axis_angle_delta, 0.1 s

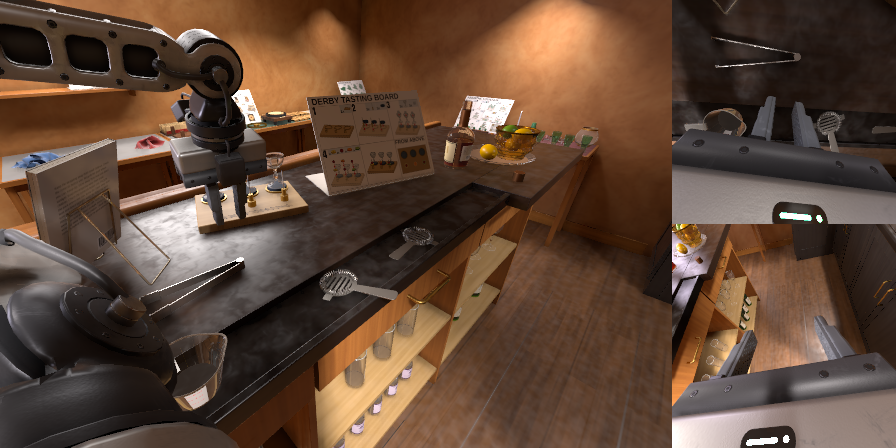R 530 -232 246, 84 12 -53, 14 -99 0, 76. L 253 483 166, 3 20 -98, 99 -11 0, 23. Base. Head 48 30. Camera 101 67 383, 58 64 -50, 74 -67 0

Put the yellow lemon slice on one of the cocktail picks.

right position: -0.1 0.0 0.0
left position: 0.0 0.0 0.0
base: -6.1 0.0 0.2
head: -0.2 0.0
